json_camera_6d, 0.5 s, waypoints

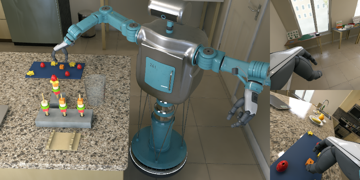R -483 -191 1695, -4 87 50, -100 -5 1, 49, tips 15 15 125, 21 78 125, 4 79 126. L 373 119 1001, -53 70 48, -12 -62 78, 14, tips 15 -27 124, 15 -67 125, 7 -44 74. Base. Camera 991, 4 -78 -62
{"right": {"position": [-0.483, -0.191, 1.695], "rotation": [-0.039, 0.498, -0.866, -0.998, -0.053, 0.015], "gripper": 0.049, "thumb": [0.015, 0.015, 0.125], "index": [0.021, 0.078, 0.125], "middle": [0.004, 0.079, 0.126]}, "left": {"position": [0.373, 0.119, 1.001], "rotation": [-0.842, -0.350, -0.410, -0.119, -0.620, 0.776], "gripper": 0.014, "thumb": [0.015, -0.027, 0.124], "index": [0.015, -0.067, 0.125], "middle": [0.007, -0.044, 0.074]}, "base": [0.000, 0.000, 0.000]}

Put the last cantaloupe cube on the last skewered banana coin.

{"right": {"position": [-0.487, -0.188, 1.714], "rotation": [-0.084, 0.501, -0.861, -0.996, -0.079, 0.052], "gripper": 0.050, "thumb": [0.015, 0.014, 0.125], "index": [0.021, 0.079, 0.126], "middle": [0.004, 0.079, 0.126]}, "left": {"position": [0.373, 0.120, 1.000], "rotation": [-0.842, -0.350, -0.410, -0.120, -0.620, 0.776], "gripper": 0.014, "thumb": [0.015, -0.027, 0.124], "index": [0.016, -0.066, 0.125], "middle": [0.006, -0.044, 0.074]}, "base": [0.000, 0.000, 0.000]}
